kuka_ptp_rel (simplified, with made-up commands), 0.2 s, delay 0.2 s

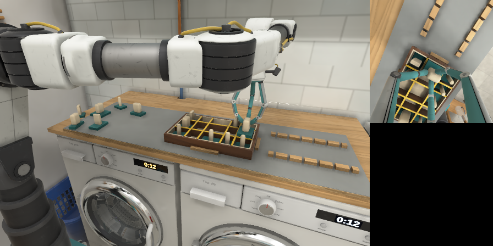R joints 94 82 -86 74 -92 96 -8, 468 -601 100, -2 0 -100, -100 1 2, 22, tips 0 -16 199, 16 8 199, -16 8 199. Torso joints 342. Base. Camera -274 -678 427, 83 36 -43, 39 -92 -2

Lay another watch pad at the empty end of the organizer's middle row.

PTP_REL {A1 -0.46, A2 0.11, A3 -0.16, A4 0.16, A5 0.12, A6 -0.61, A7 0.06}
GRIP(7.3)
